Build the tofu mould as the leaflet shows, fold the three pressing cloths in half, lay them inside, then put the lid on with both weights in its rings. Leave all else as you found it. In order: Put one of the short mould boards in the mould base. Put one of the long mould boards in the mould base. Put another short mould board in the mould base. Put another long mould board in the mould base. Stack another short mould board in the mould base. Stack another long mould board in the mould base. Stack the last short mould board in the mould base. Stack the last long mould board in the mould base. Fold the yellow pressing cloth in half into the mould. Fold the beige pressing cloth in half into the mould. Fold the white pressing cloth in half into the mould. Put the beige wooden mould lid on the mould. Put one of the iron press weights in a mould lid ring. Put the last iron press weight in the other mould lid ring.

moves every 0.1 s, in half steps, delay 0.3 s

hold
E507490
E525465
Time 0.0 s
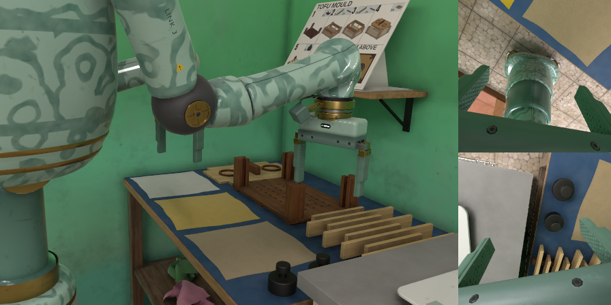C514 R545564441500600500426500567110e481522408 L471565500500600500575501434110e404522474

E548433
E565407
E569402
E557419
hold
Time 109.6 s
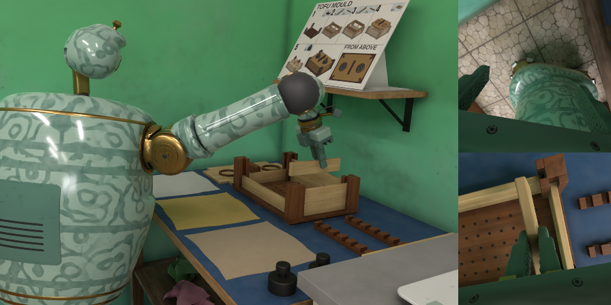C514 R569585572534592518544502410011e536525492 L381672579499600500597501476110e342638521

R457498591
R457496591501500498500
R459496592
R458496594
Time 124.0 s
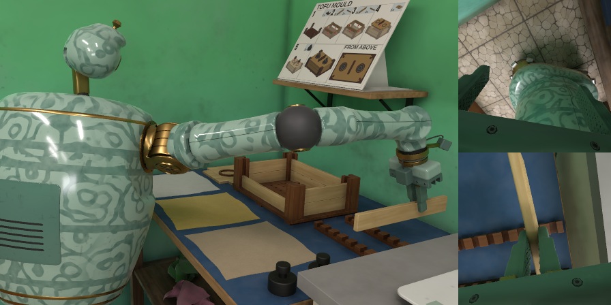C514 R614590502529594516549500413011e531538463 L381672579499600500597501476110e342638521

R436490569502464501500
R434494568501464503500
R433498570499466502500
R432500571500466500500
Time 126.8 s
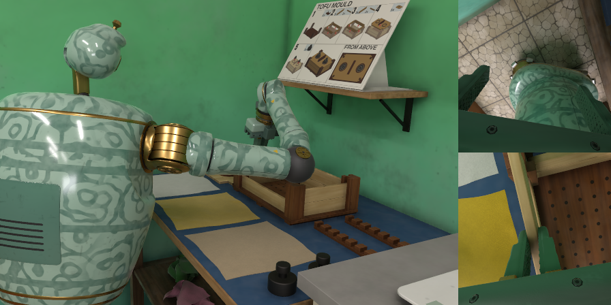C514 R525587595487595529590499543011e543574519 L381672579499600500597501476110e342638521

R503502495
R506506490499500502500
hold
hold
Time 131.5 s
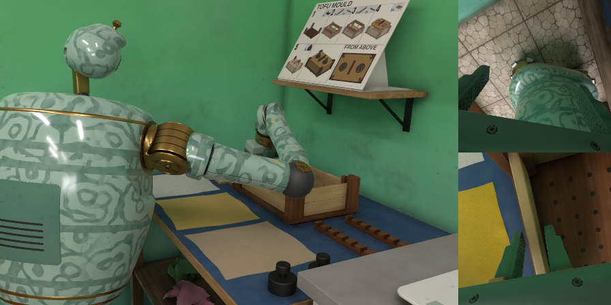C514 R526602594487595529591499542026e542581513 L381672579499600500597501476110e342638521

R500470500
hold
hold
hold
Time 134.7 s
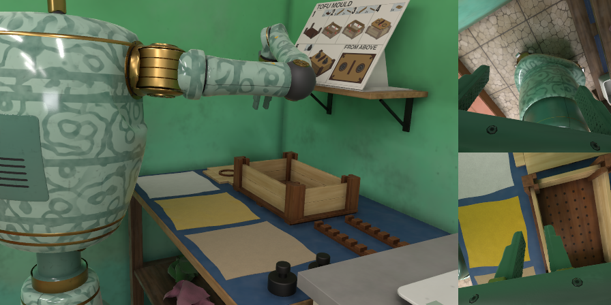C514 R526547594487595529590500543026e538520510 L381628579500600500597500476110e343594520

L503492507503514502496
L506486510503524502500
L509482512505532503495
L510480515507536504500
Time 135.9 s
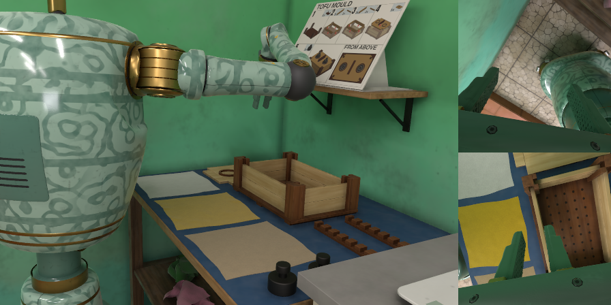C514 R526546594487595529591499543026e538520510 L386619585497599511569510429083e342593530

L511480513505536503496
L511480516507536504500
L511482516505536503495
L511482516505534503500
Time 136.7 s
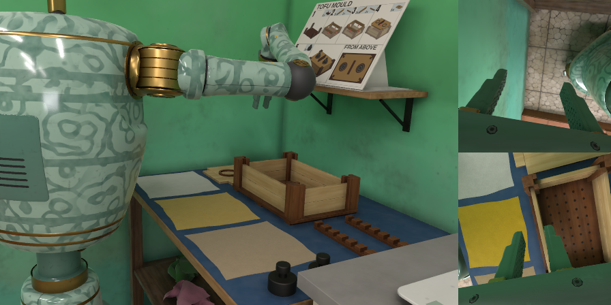C514 R526546594487595529591499543026e538520510 L390612592499598519528519406064e338590540

L512480514505536503495
L511482516505536503500
L511482513505534503500
L510484511506528501500
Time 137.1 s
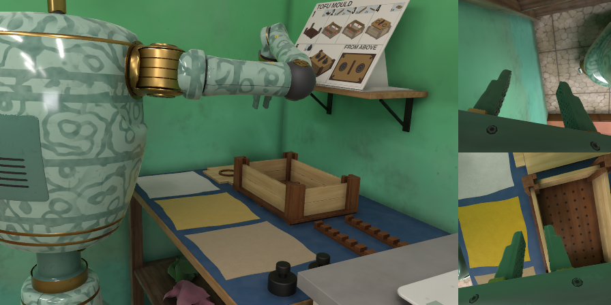C514 R526546594487595529591499543026e538520510 L393608595502597524502524403054e336588546

L507488509504522500500
hold
L502496501500504500500
hold
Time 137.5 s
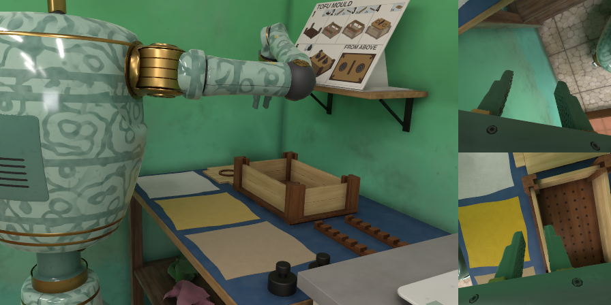C514 R526546594487595529591499543026e538520510 L395605597506596527480527406054e335585551

hold
L498500499
B501501495
B502503485
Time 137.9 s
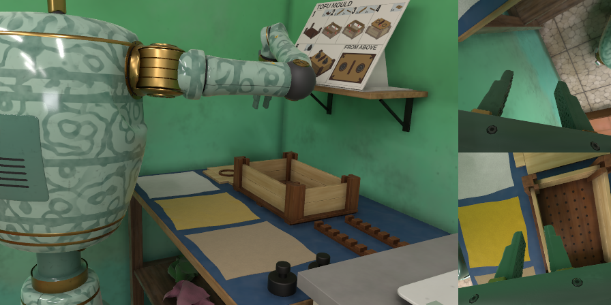C514 R526546594487595529591499543026e538520510 L395604598507596527476527407054e335585552

B504505473
B506506462
B508508452
B509510443
B510511435
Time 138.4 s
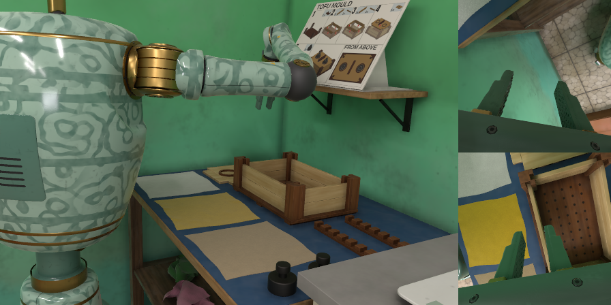C514 R529546590488595530592499539026e538520506 L399604599508596526473527408054e336585555

B511512428
B512513423
B513514419
B514514417
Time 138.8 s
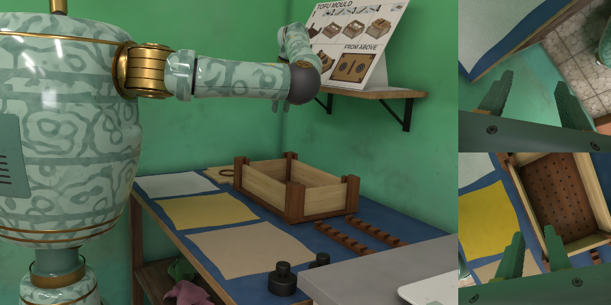C514 R543546570494595532598499521026e535520483 L416604603513596524456527414054e348585574

B514514416
B513514418
B512513421
B512512425
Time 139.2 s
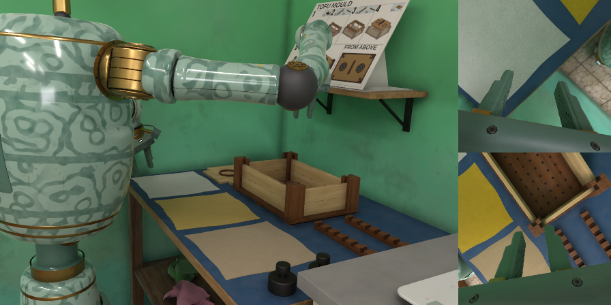C514 R554546542501595532600499498026e526520458 L438604604518596521438527427054e366585591

B511512431
B510511438
B508509446
B507507455
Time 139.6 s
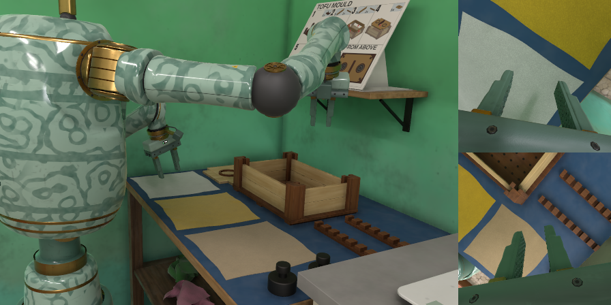C514 R558546512508595531597499476026e513520438 L459604599522596516423527443054e385585603

B505506466
B504504478
B502502489
hold
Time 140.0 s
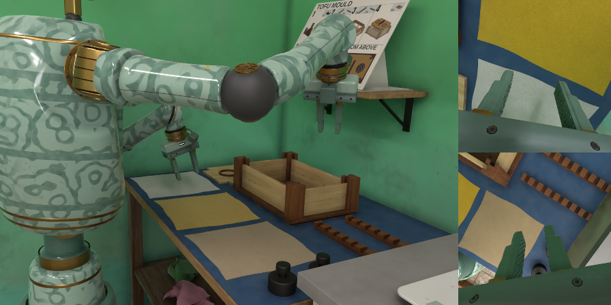C514 R558546495513595530593499463026e505520429 L471604594524596513416527454054e396585607

hold
hold
hold
hold
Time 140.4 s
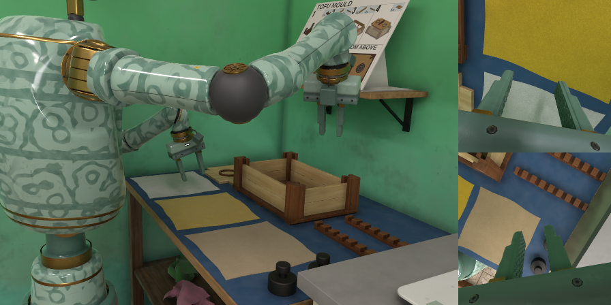C514 R557546490514595529591499459026e501520426 L475604592525596512414527457054e400585608

E511503
E537512
E572522
E605533
E625539
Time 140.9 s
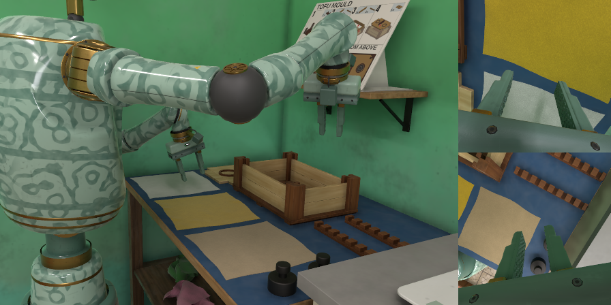C514 R557546490514595529591499459026e501520426 L475604592525596512414527457054e400585608

E628540
E612535
E580525
hold
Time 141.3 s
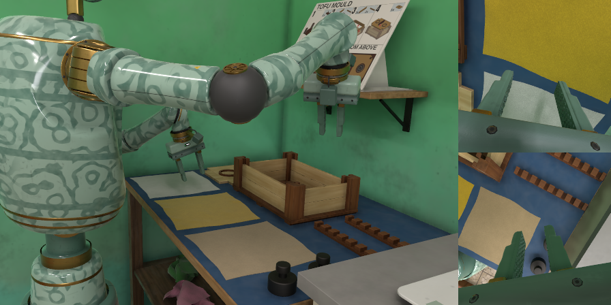C514 R557546490514595529591499459026e501520426 L475604592525596512414527457054e400585608

hold
hold
hold
hold
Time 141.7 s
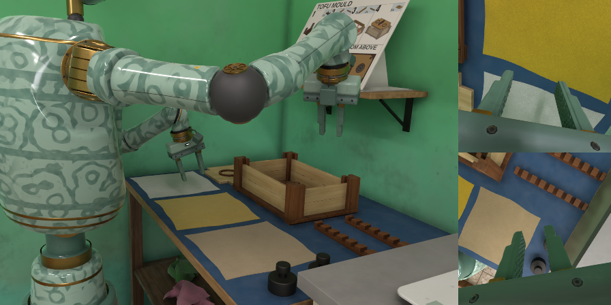C514 R557546490514595529591499459026e501520426 L475604592525596512414527457054e400585608

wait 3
R497500505502498501500
R496502513504498500500
R493504523509496500500
R489506535513494502500e501506503
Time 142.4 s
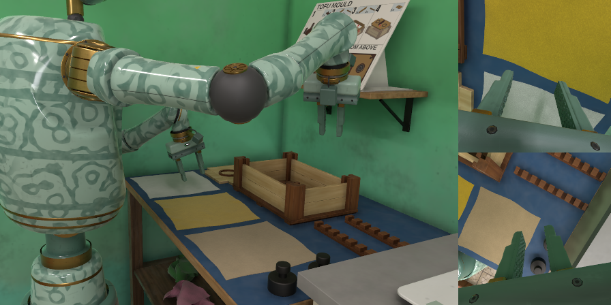C514 R557546490513595530591500459026e501520426 L475604592525596512414527457054e400585608

R487508545516492504500e504506506
R481508556521492503500e504508506
R476508566526492506500e502516505
R472504575531492509500e503518508
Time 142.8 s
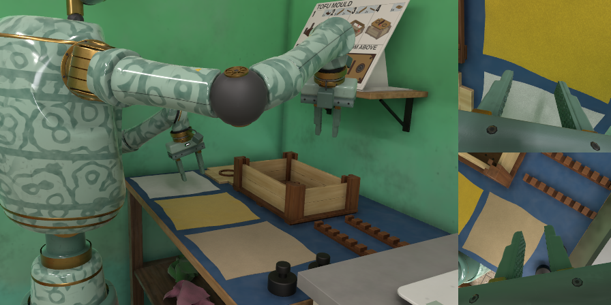C514 R555548497511592538593504463026e502522427 L475604592525596512414527457054e400585608

R466500582535492511500e501522507
R460496590540494513500e502524510
R456490594545498518500e500526509
R452480597551500523500e500528509
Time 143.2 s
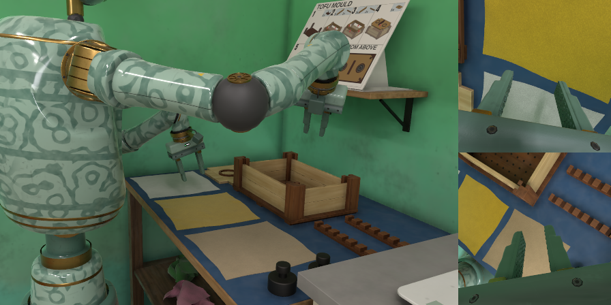C514 R551549510505584554594514470026e502524428 L475604592525596512414527457054e400585608

R450468596555504529500e498532508
R452460592556510536500e497534510
R457450586557514544500e496536512
R466444577557518551500e495538511
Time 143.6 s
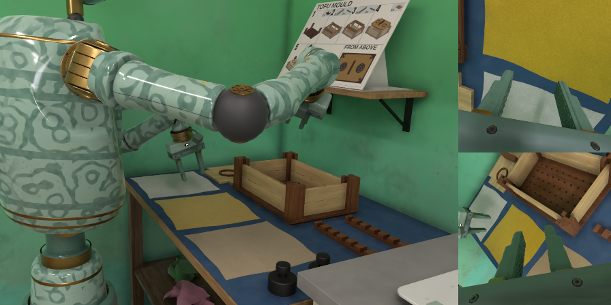C514 R541545532493559581590538480026e503531431 L475604592525596512414527457054e400585608

R481442566558524558500e493542510
R498442555556528563500e492542512
R514448543552532570500e491542513
R528460534546534574500e492540516
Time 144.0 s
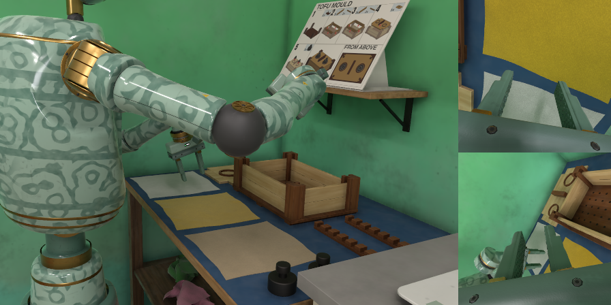C514 R534534548490519598569572493026e502538434 L475604592525596512414527457054e400585608

R539478526541538576500e491540518
R545494522534540575500
R547514519527540576500
R543532517519538574500e497530530
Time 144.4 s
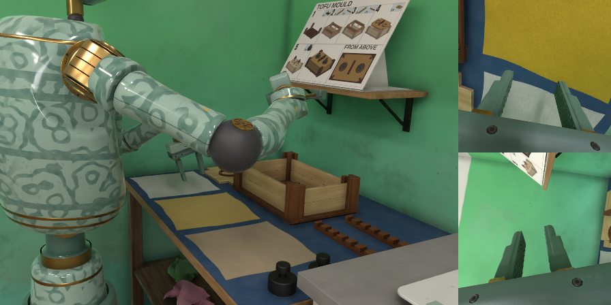C514 R539526555513485598525596511026e501546437 L475604592525596512414527457054e400585608

R534552517511538572500e497528532
R522570515500536572500e501524534
R505584513495532569500e501522534
R486596511488530565500
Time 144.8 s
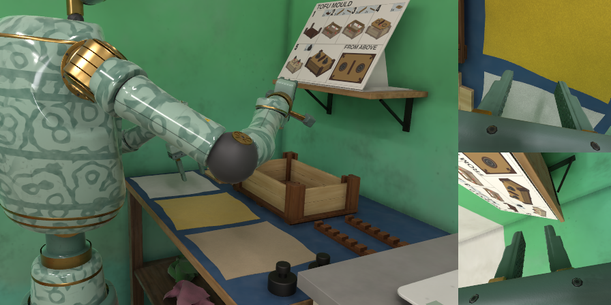C514 R548531558543485589484596524026e500550441 L475604592525596512414527457054e400585608

R469602509481526562500
R452604503472522557500
R439602497467518553500
R429596490464514547500
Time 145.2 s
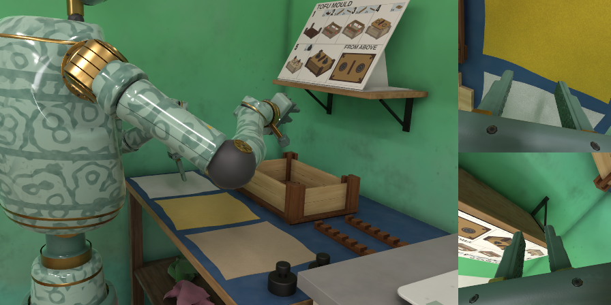C514 R548549561562514577446579529026e500555448 L475604592525596512414527457054e400585608

R421588483462510541500
R416576476458504535500
R415566474458500531500
R418552471459496524500
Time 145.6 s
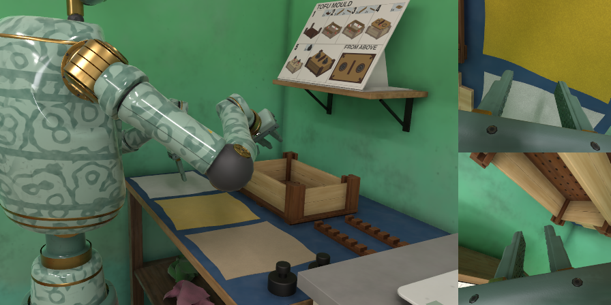C514 R533572560557557560421559520026e499559457 L475604592525596512414527457054e400585608

R427542468460494518500e496508531
R433532469461490512500e494510530
R439522470464488509500e495508529
R447514472468486506500e497506525
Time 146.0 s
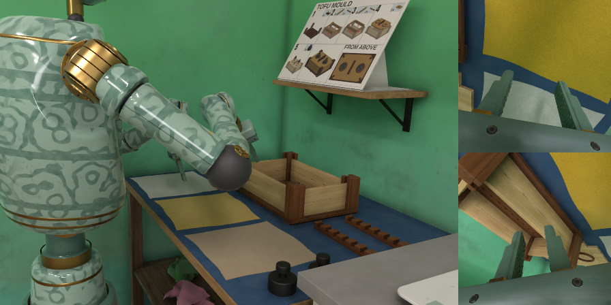C514 R516584554543580541411546503026e499561463 L475604592525596512414527457054e400585608

R457510474471486504500e496506522
R463506480475484501500e497506521
R469502482480484499500e497504519
R476500486483486498500e496504516
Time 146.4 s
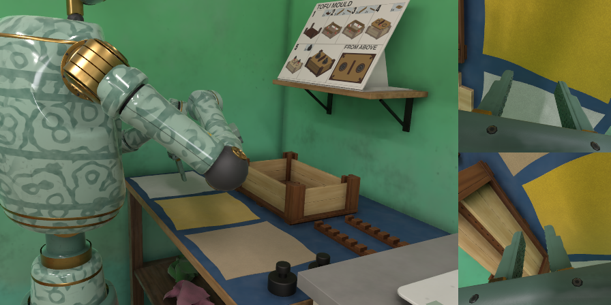C514 R505587549536589527410541486026e498562467 L475604592525596512414527457054e400585608

R480498490486488497500e497502514
R484498492489490499500e496502512
R489498495492492498500e498502508
R493500496494494499500e499502506
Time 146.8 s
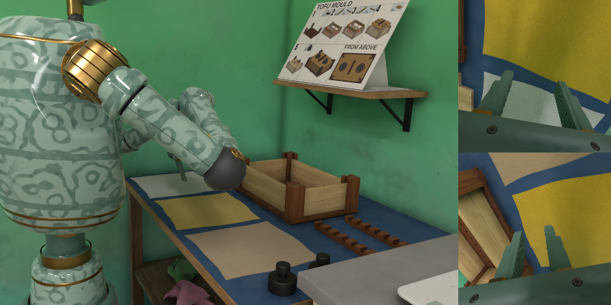C514 R499588546535592518412538471026e497564471 L475604592525596512414527457054e400585608

Re500500504
hold
R498498499
hold
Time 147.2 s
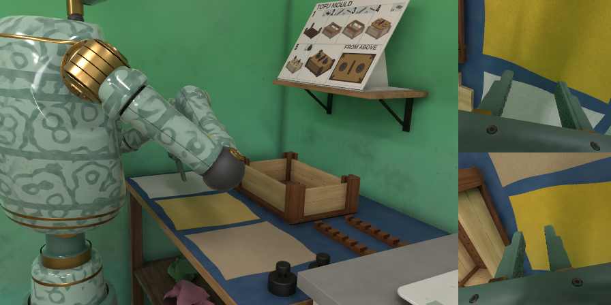C514 R497588545534593515414537464026e496564473 L475604592525596512414527457054e400585608

hold
R498514499497500505504e501498498 L500506500498500504500
R498530499495500511512e501500494 L500512500496502507500
R498550499492500516500e490512493 L501522498495504511500
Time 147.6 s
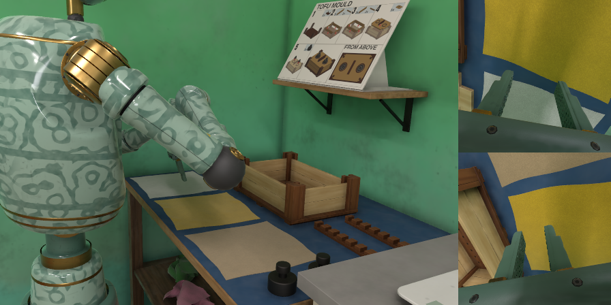C514 R497588545534593515414537464026e497564473 L475604592525596512414527457054e400585608

R496564498491500522508e480524495 L501526498495504515500
R496570498490502524500e475530497 L501530498494504517500
R496570498490502524508e475528501 L501530498494504517500
R496570498490502524500e475526505 L501530498492504516500e517488511
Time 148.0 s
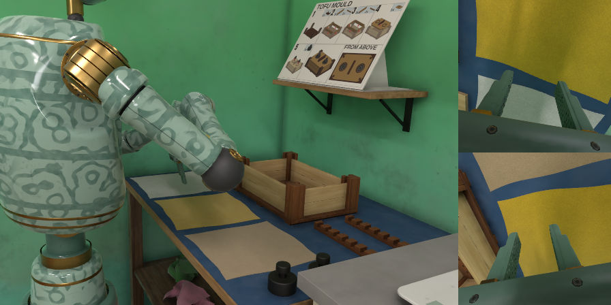C514 R496598545524597510411526463046e495566472 L475608592517598508411519458054e402584608

R496566498491500522500e477522506 L499530497492504516500e519484520
R496558498492500516500e479520505 L499530502494504513500
R498546499496500509500 L497532501496502509500
R498534499497500505500 L498526499
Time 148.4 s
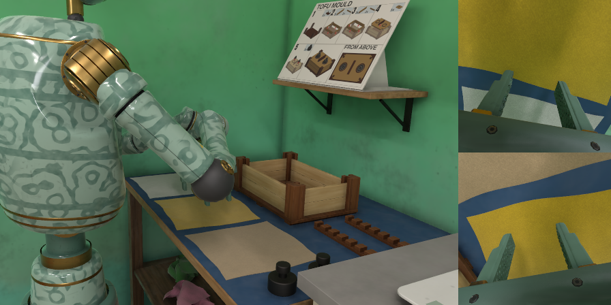C514 R496611544508600503408509463054e491570472 L475614591507600504409508460054e405583608

R498524499 L498520499499500502500
R498512499
hold
hold
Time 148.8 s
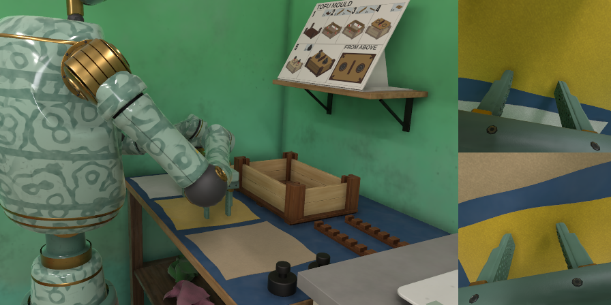C514 R496620544501600499407501463054e487574473 L475620592501600501408501461054e406583609

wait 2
R500506500501500503500 L498506499501498503500
R498512499 L498510499
R498512499 L500510500
R497506501 L500508500
